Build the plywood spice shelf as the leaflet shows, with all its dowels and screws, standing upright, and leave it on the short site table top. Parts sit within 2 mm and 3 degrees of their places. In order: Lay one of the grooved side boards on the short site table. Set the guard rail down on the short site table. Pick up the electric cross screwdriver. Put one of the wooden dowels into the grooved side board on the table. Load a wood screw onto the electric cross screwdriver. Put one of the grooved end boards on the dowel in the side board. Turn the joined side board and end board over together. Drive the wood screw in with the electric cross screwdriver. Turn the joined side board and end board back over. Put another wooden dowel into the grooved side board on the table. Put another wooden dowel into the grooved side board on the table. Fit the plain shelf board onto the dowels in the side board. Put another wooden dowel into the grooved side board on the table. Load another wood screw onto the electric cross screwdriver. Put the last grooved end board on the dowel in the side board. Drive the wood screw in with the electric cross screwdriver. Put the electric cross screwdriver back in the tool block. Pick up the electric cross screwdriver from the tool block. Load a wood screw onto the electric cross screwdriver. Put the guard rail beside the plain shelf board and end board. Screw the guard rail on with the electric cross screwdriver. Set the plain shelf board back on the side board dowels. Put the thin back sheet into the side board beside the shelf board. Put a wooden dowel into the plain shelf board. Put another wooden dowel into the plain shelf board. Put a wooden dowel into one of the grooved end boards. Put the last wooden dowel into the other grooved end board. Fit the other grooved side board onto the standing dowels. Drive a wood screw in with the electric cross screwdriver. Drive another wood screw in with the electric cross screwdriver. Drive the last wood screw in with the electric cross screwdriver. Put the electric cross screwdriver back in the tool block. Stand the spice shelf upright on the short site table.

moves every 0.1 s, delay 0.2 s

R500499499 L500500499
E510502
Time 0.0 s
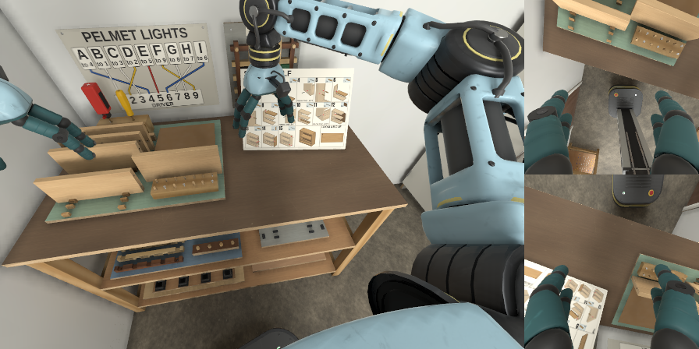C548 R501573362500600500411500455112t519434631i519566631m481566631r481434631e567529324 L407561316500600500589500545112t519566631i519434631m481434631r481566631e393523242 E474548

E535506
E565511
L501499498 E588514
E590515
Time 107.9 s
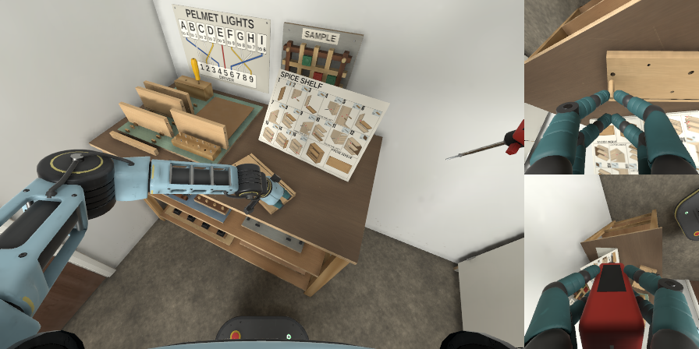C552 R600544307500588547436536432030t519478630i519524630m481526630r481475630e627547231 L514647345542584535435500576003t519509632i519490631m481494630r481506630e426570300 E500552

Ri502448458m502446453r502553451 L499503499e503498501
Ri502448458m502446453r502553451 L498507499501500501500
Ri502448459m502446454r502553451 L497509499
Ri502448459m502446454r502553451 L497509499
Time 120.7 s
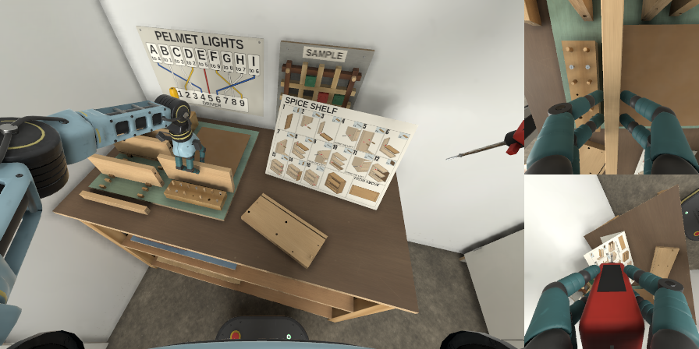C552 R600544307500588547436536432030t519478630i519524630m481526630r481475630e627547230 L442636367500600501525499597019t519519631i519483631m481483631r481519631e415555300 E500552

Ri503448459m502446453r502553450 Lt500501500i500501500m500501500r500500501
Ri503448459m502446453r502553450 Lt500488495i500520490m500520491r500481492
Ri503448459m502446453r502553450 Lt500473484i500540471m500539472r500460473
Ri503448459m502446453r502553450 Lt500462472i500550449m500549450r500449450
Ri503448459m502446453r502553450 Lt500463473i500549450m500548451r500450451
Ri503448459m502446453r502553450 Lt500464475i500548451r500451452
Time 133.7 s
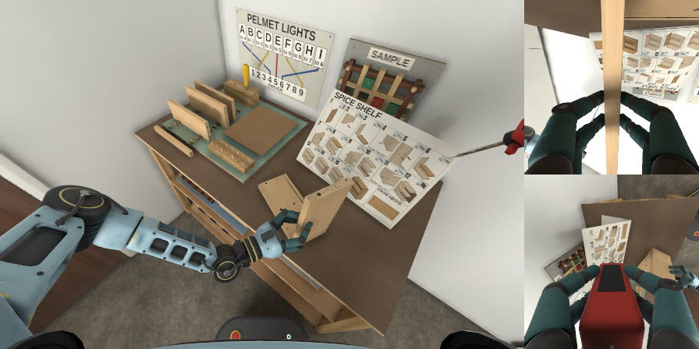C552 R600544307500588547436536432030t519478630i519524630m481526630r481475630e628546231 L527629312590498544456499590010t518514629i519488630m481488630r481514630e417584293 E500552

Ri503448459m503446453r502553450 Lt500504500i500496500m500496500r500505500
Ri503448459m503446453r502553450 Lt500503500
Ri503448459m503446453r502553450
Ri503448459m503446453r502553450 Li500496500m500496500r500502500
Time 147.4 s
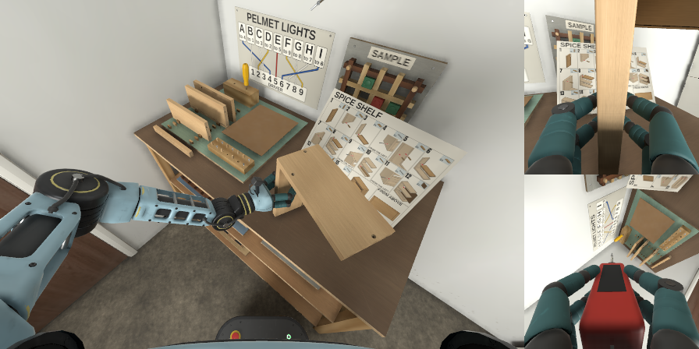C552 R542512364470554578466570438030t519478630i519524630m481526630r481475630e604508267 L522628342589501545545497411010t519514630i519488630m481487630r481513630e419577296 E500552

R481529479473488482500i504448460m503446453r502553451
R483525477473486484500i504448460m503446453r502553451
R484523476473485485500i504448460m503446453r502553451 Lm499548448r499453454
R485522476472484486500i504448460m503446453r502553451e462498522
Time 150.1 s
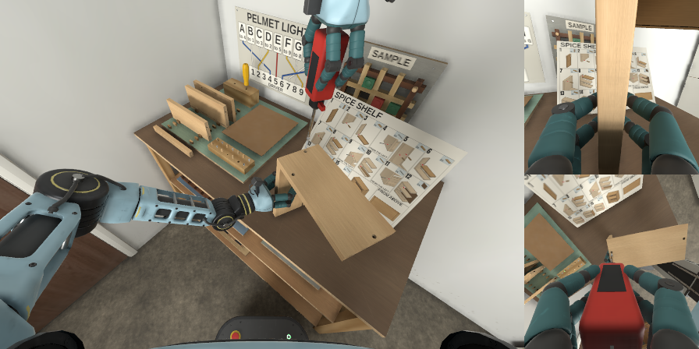C552 R527546344500600500525500403030t519478630i519524630m481526630r481475630e576506286 L522628342589501545545497411010t519514630i519488630m481487630r481513630e419577295 E500552

R500508500i504448460m503446453r501553451
R500507499i504448460m503446453r501553451 Lt500466479i499548447m499548447r499453454
R500507499i504448460m503446453r501553451
R500508499i504448460m503446453r501553451
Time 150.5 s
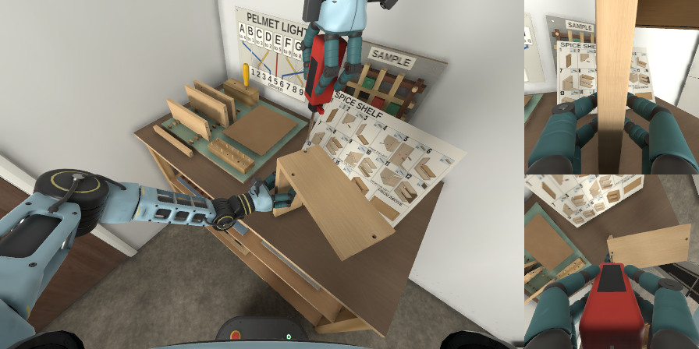C552 R527548345500600501525500403030t519478630i519524630m481526630r481475630e577507287 L522628342589501545545497411010t519514630i519488630m481487630r481513630e419577295 E500552

R499508499i504448460m503446453r501553451
R499506498i504448460m503446453r501553451
R499503498i504448460m503446453r501553451
Ri504448460m503446452r501553451
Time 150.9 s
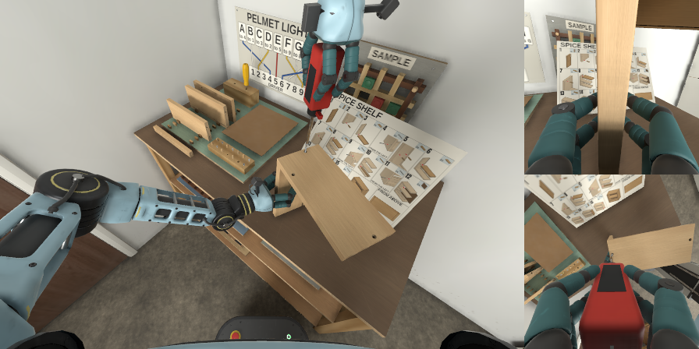C552 R527552345500600500525500403030t519478630i519524630m481526630r481475630e577508287 L522628342589501545545497411010t519514630i519488630m481487630r481513630e419577296 E500552

R500499499i504448460m503446452r501553451
Ri504448460m503446453r501553451
Ri504448460m503446453r501553451
Ri504448460m503446452r501553451
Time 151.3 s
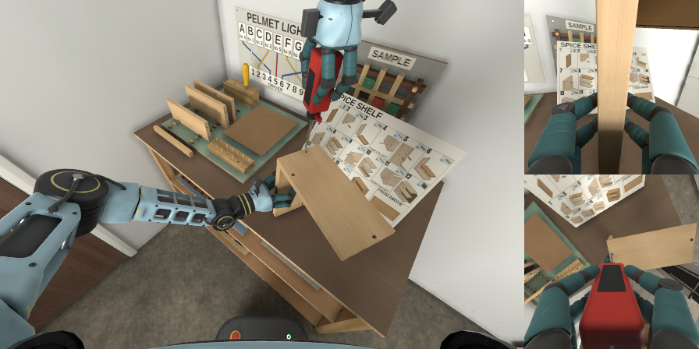C552 R527553345500600500525500403030t519478630i519524630m481526630r481475630e578508287 L522628342589501545545497411010t519514630i519488630m481487630r481513630e419577295 E500552

Ri504448460m503446452r501553451
R499501498i504448460m503446452r501553451
R499503498i504448460m503446452r501553451
R499506499i504448460m503446452r501553451
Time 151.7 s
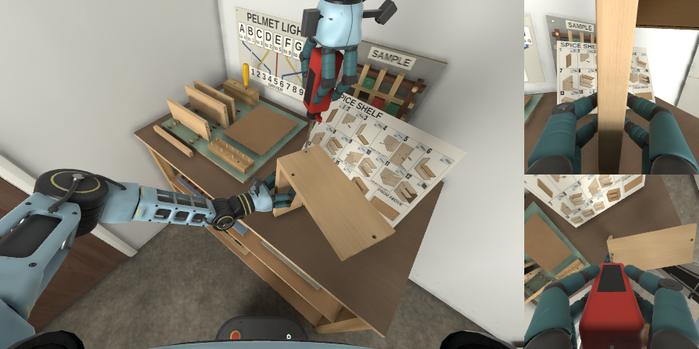C552 R528553345500600500525500403030t519478630i519524630m481526630r481475630e578508287 L522628342589501545545497411010t519514630i519488630m481487630r481513630e419577295 E500552

R500507499i504448460m503446452r501553451
R500508499i504448460m503446453r501553451
Ri504448460m503446453r501553451
R500507500i504448460m503446453r501553451
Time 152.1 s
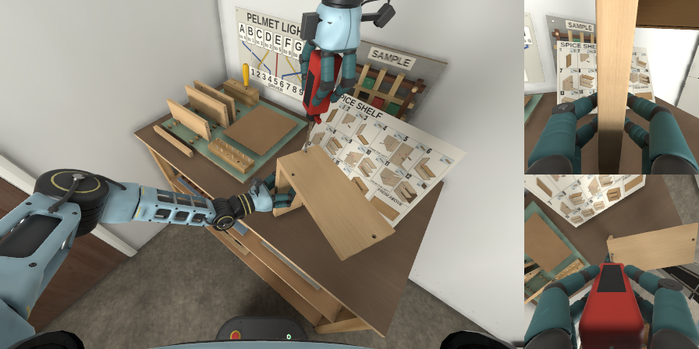C552 R527554345500600501525501403030t519478630i519524630m481526630r481475630e578508288 L522628342589501545545497411010t519514630i519488630m481487630r481513630e419577296 E500552

Ri504448460m503446452r501553451
R499506500i504448460m503446452r501553451
Ri504448460m503446453r501553451
Ri504448460m503446453r501553451
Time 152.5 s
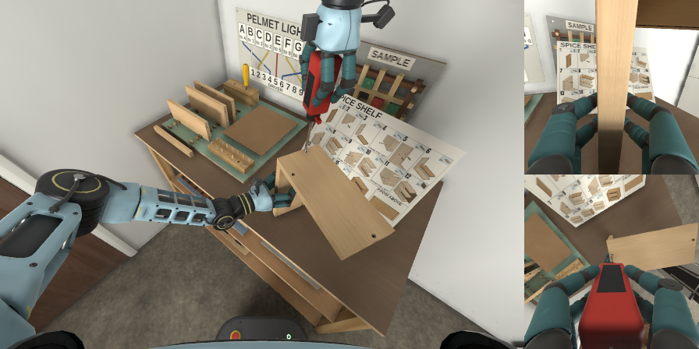C552 R528554345500600501526501403030t519478630i519524630m481526630r481475630e578509288 L522628343589501545545497411010t519514630i519488630m481487630r481513630e419577296 E500552

Ri504448460m503446452r501553451
Ri504448460m503446452r501553451
Ri504448460m503446452r501553451
R500505500i504448460m503446453r501553451
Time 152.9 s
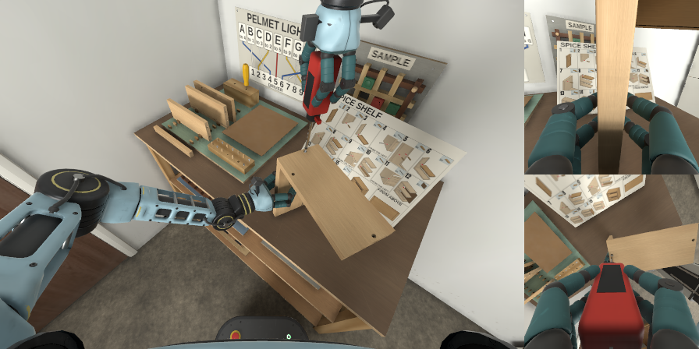C552 R527555345500600501526500403030t519478630i519524630m481526630r481475630e578509288 L522628343589501545545497411010t519514630i519488630m481487630r481513630e419577296 E500552

Ri504448460m503446452r501553451
Ri504448460m503446452r501553451
R500505499i504448460m503446452r501553451
Ri504448460m503446453r501553451
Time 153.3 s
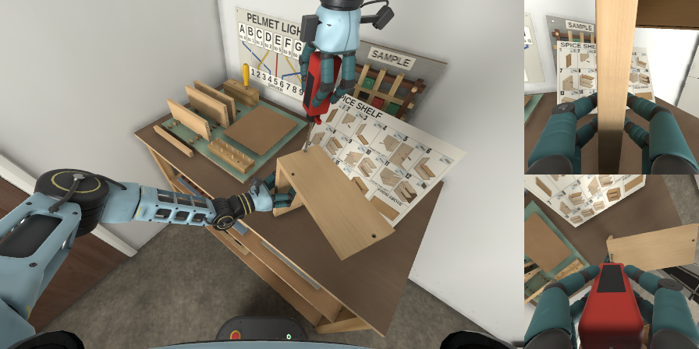C552 R527555345500600500526500403030t519478630i519524630m481526630r481475630e578509288 L522628343589501545545497411010t519514630i519488630m481487630r481513630e419577296 E500552

Ri504448460m503446452r501553451 Lt501467480i499547447r499453455
Ri504448460m503446452r501553451
Ri504448460m503446452r501553451
Ri504448460m503446452r501553451
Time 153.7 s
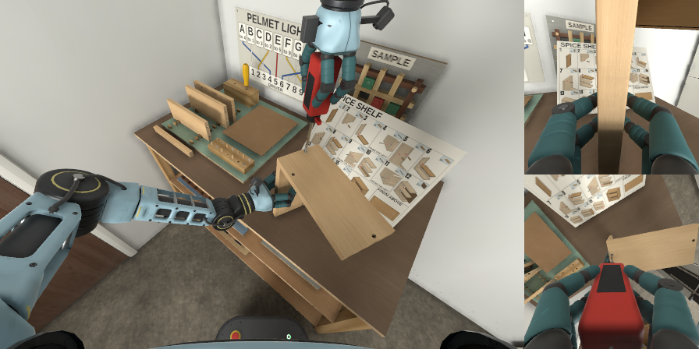C552 R528555345500600501526500403030t519478630i519524630m481526630r481475630e578509288 L522628343589501545545497411010t519514630i519488630m481487630r481513630e419577296 E500552

R499506500i504448460m503446452r501553451
R499507500i504448460m503446452r501553451
R499508500i504448460m503446452r501553451
Ri504448460m503446452r501553451 Li499547447m499548446r499453455
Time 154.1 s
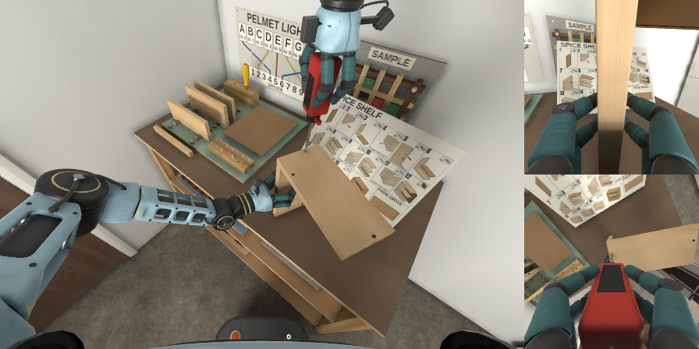C552 R528555345500600501526500403030t519478630i519524630m481526630r481475630e578509288 L522628343589501545545497411010t519514630i519488630m481487630r481513630e419577296 E500552

R500508500i504448460m503446452r501553451
R500508500i504448460m503446452r501553451
R500509500i504448460m503446452r501553451
Ri504448460m503446452r501553451
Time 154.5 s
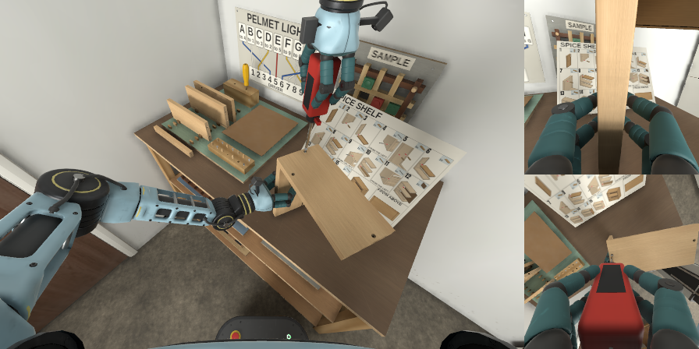C552 R527555345500600501526501403030t519478630i519524630m481526630r481475630e578509289 L522628343589501545545497411010t519514630i519488630m481487630r481513630e419577296 E500552

Rt499538477i500448458m500446458r500554457
hold
hold
R500509500
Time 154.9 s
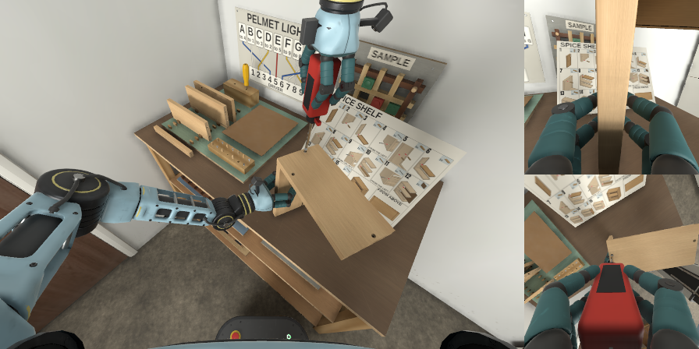C552 R528556345500600501526501403030t519478630i519524630m481526630r481475630e579509289 L522628343589501545545497411010t519514630i519488630m481487630r481513630e419577296 E500552

hold
hold
hold
hold
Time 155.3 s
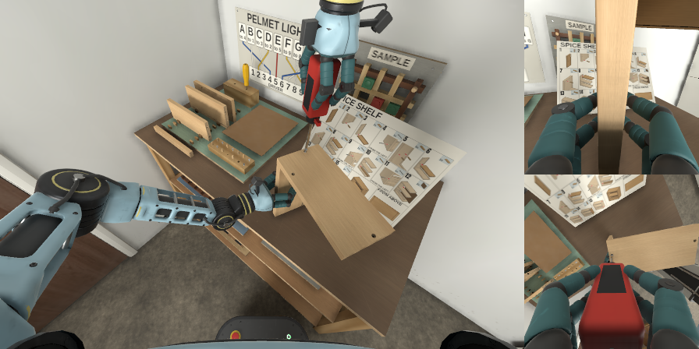C552 R527556345500600500526500403029t519478629i519524630m481526630r481475630e579509289 L522628343589501545545497411010t519514630i519488630m481487630r481513630e419577296 E500552

R500508500
R500509500
hold
hold
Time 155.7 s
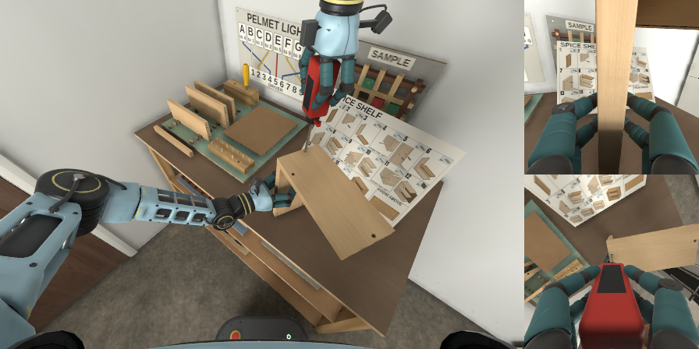C552 R528556345500600500526500403029t519478629i519524630m481526630r481475630e579509289 L522628343589501545545497411010t519514630i519488630m481487630r481513630e419577296 E500552

hold
hold
hold
R500509500
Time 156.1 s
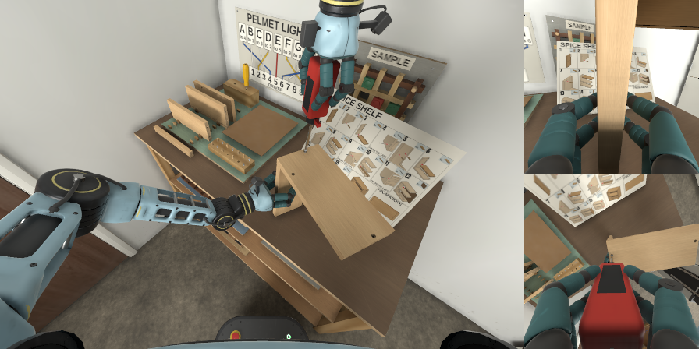C552 R528556345500600500526500404029t519478629i519524630m481526630r481476630e579509289 L522628343589501545545497411010t519514630i519488630m481487630r481513630e419577296 E500552

hold
hold
hold
hold
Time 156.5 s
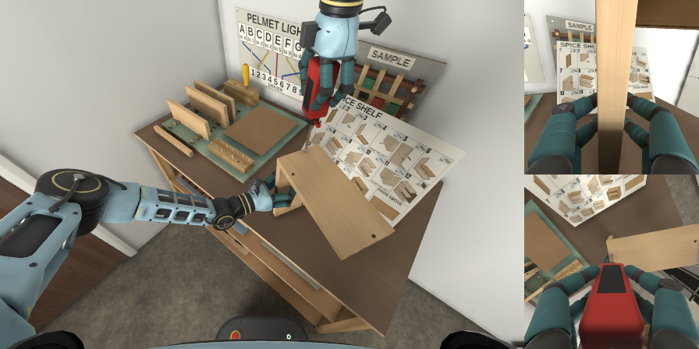C552 R527557345500600501526501404029t519478629i519524630m481526630r481476630e579509289 L522628343589501545545497411010t519514630i519488630m481487630r481513630e419577296 E500552

hold
R500509500
hold
hold
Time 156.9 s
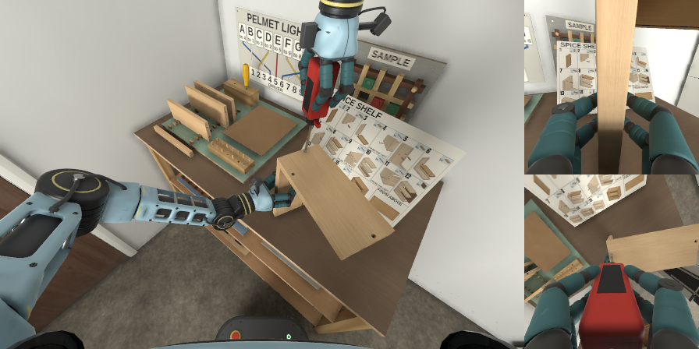C552 R527557345500600500526500404029t519478629i519524630m481526630r481476630e579510289 L522628343589501545545497411010t519514630i519488630m481487630r481513630e419577296 E500552

hold
hold
R500509500
hold
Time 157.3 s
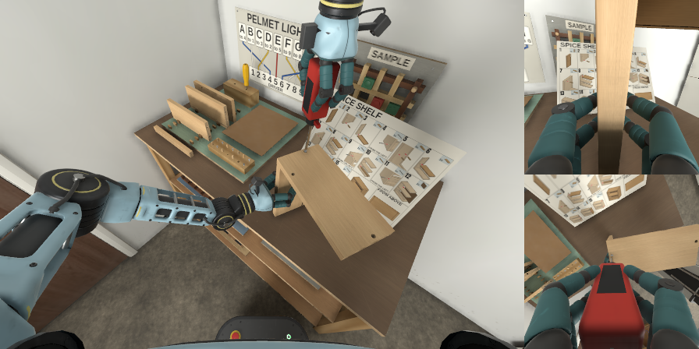C552 R527557345500600501526501404029t519478629i519523630m481526630r481476630e579510289 L522628343589501545545497411010t519514630i519488630m481487630r481513630e419577296 E500552

hold
hold
Lt500467481i499547446m499548445r499453455
R500509501
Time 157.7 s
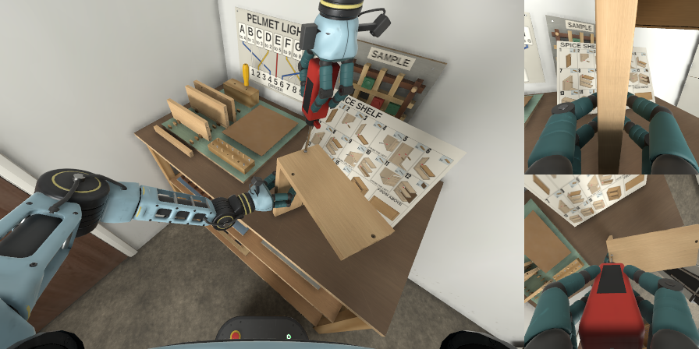C552 R527557345500600501526501404029t519478629i519523630m481526630r481476630e579510289 L522628343589501545545497411010t519514630i519488630m481487630r481513630e419577296 E500552

hold
hold
hold
hold
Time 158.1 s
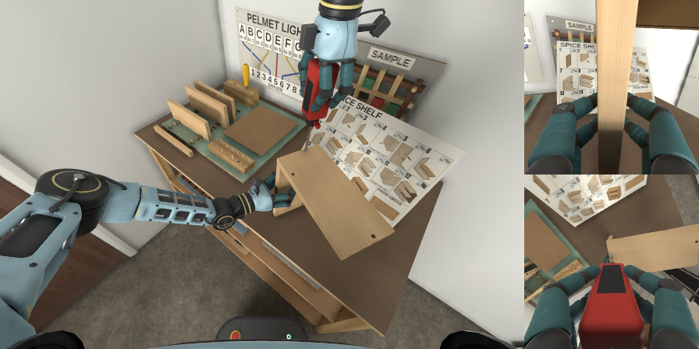C552 R527557345500600501527501404029t519478629i519523630m481526630r481476630e579510289 L522628343589501545545497411010t519514630i519488630m481487630r481513630e419577296 E500552

hold
hold
R500508500
R500509500
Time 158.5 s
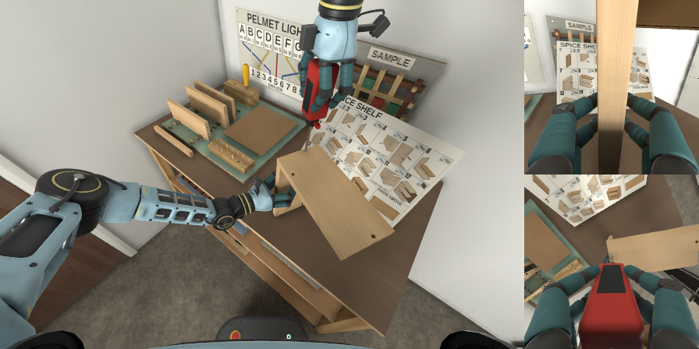C552 R527558345500600500527500404029t519478629i519523630m481526630r481476630e579510289 L522628343589501545545497411010t519514630i519488630m481487630r481513630e419577296 E500552

hold
hold
hold
hold
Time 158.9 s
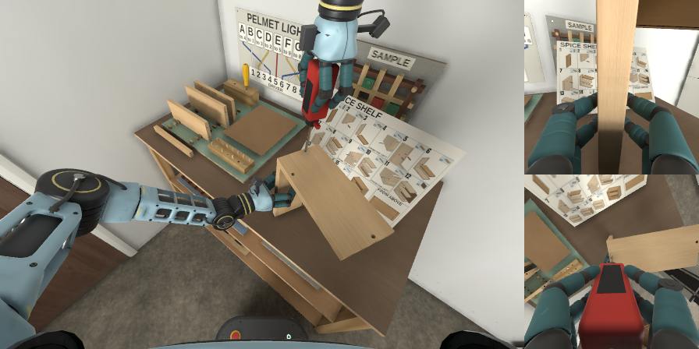C552 R527558345500600500527500404029t519478629i519523630m481526630r481476630e579510289 L522628343589501545545497411010t519514630i519488630m481487630r481513630e419577296 E500552

hold
hold
R500503500
R500496500
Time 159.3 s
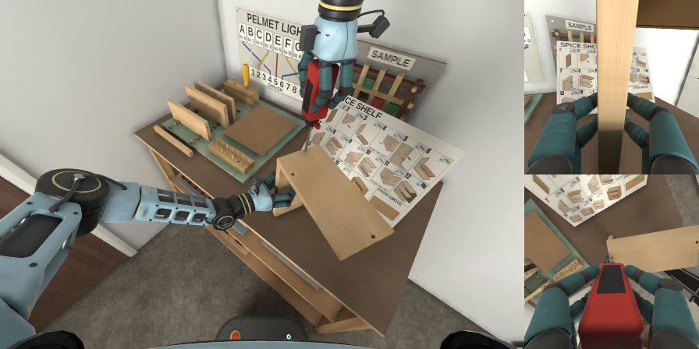C552 R527558345500600500527500404029t519478629i519523630m481526630r481476630e579510289 L522628343589501545545497411010t519514630i519488630m481487630r481513630e419577296 E500552

R500484500
R500472499
R500474498
R499484497
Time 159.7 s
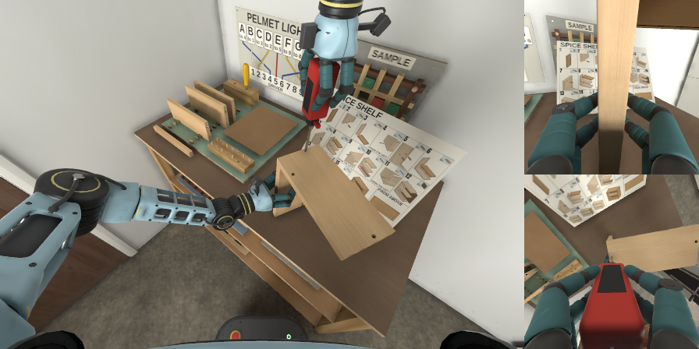C552 R528556345500600500526500403029t519478629i519524630m481526630r481475630e579509288 L522628342589501545545496411010t519515630i519488630m481487630r481513630e419577296 E500552

Li499547447m499548445r499453455
hold
hold
hold
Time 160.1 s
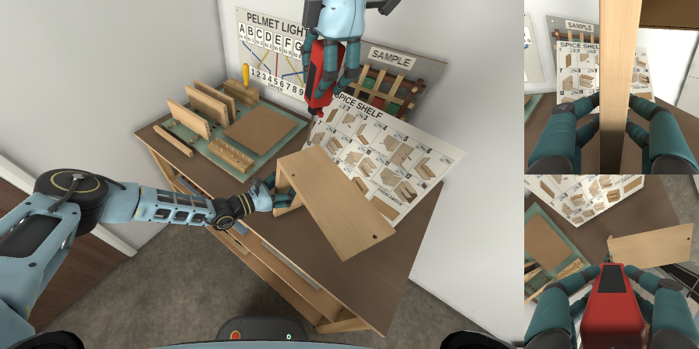C552 R527550345500600500525500403029t519478629i519524630m481526630r481475630e577508288 L522628342589501545545497411010t519515630i519488630m481487630r481513630e419577296 E500552

hold
hold
R501500499
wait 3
R507499494500500506500
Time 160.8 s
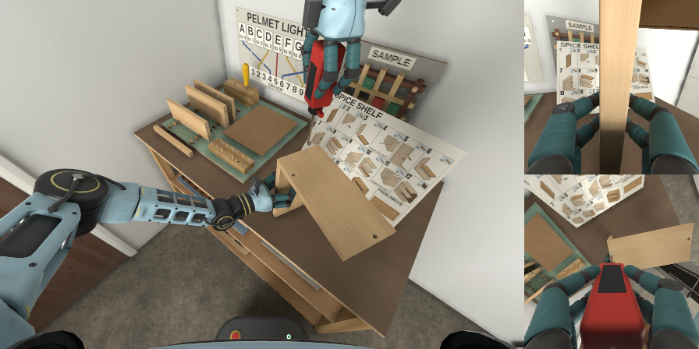C552 R528550345500600500525500403029t519478629i519524630m481526630r481475630e578508287 L522628342589501545545496411010t519515630i519488630m481487630r481513630e419577296 E500552

R517499490501499512500
R533498483502499520500
R546498478503500526500
R556497477505504527500
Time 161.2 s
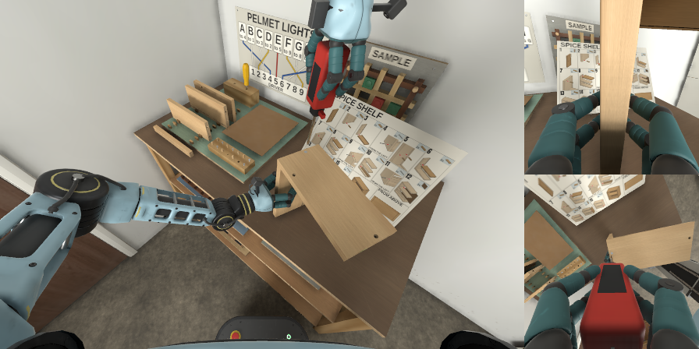C552 R530551344495600501525502403029t519478629i519524630m481526630r481475630e583509286 L522628342589501545545496411010t519515630i519488630m481487630r481513630e420577295 E500552

R561497478508508524500e571537449 Lt501466480i499547448m499548445r499452455
R564497482511513517500e559538446 Li499547448m499548445r499452455
R564497484513516511500e548539445 Li499547448m499548445r499453455
R563497484514521506500 Lt500466480i499547448m499548445r499452455
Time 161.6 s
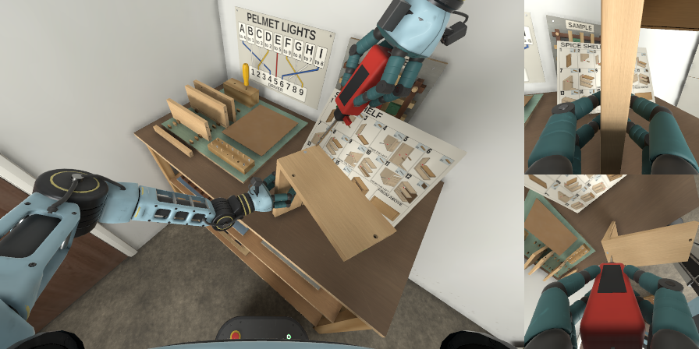C552 R546550337466594508519515403029t519478629i519524630m481526630r481475630e608518273 L521628342589501545545497411010t519515630i519488630m481487630r481513630e419577296 E500552

R561497482514524503500 Li499547448m499548445r499452455
R558498477513527502500 Li499547448m499548445r499452455
R555498473512529501500 Li499547448m499548445r499452455
R550499468510531500500 Li499547448m499548445r499452455
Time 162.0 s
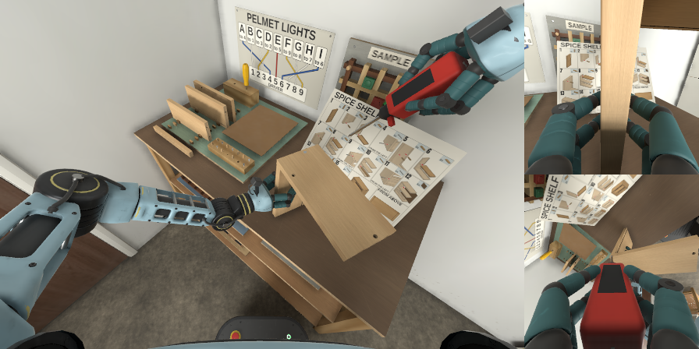C552 R568549333460586532495533406029t519478629i519524630m481526630r481475630e624533254 L521628342589501545545497411010t519515630i519488630m481487630r481513630e419577296 E500552

R545499465508532500500 Li499547448m499548445r499452455
R540499462506533499500 Li499547448m499548445r499452455
R536499462504532498500 Li499547448m499548445r499452455
R530499467502527498500e497521479 Li499547448m499548445r499452455
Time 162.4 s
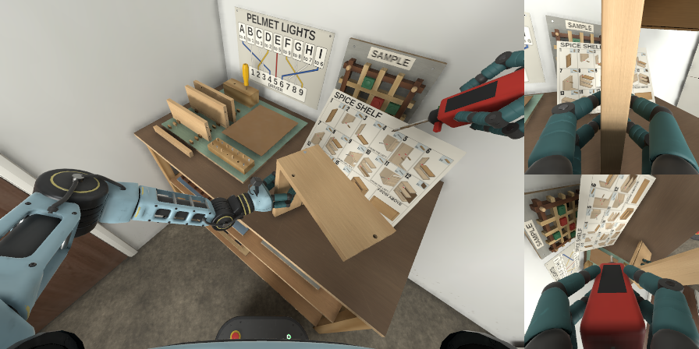C552 R587549324475579555463545419029t519478629i519524630m481526630r481475630e628552239 L521628342589501545545497411010t519515630i519488630m481487630r481513630e419577296 E500552

R522499474502521498500 Li499547448m499548445r499452455
R513499484501513499500 Li499547448m499548445r499452455
Li499547448m499548445r499452455
Li499547448m499548445r499452455
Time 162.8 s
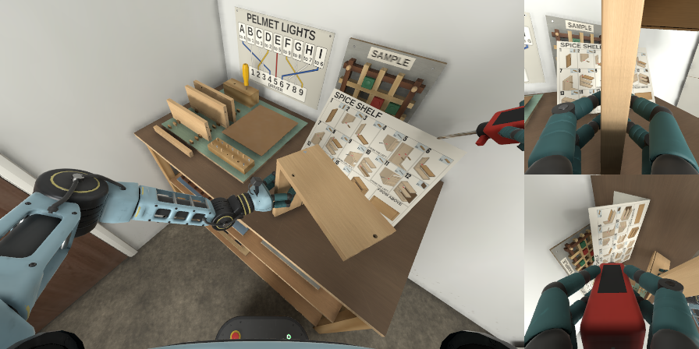C552 R599549313495577564439549438029t519478629i519524630m481526630r481476630e627562231 L521628343589501545545497411010t519515630i519488630m481487630r481513630e419577296 E500552

Li499547448m499548444r499452455
Li499547448m499548444r499452454
Li499547448m499548444r499452454
Li499547448m499548444r499452454
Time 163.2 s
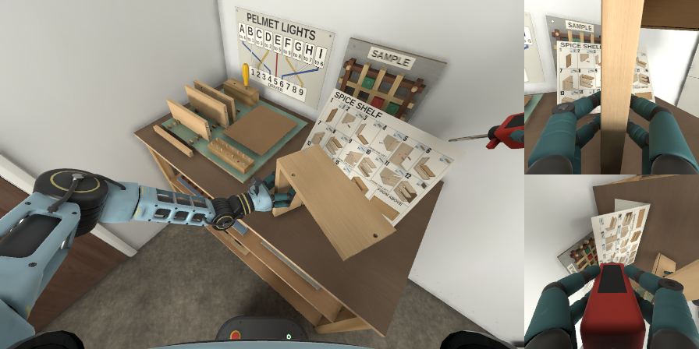C552 R600549311499576565436549441029t519478629i519524630m481526630r481476630e626563230 L521628343589501545545497411010t519515630i519488630m481487630r481513630e419577296 E500552

Li499547448m499548444r499452454
R498498499 Li499547448m499548444r499452454
Li499547448m499548444r499452454
Li499547448m499548444r499452454
Li499547448m499548444r499452454
Li499547448m499548444r499452454
Li499547448m499548444r499452454
L500499499i499547448m499548444r499452454
L500496499i499547448m499548444r499452454
L500492499i499547448m499548444r499452454
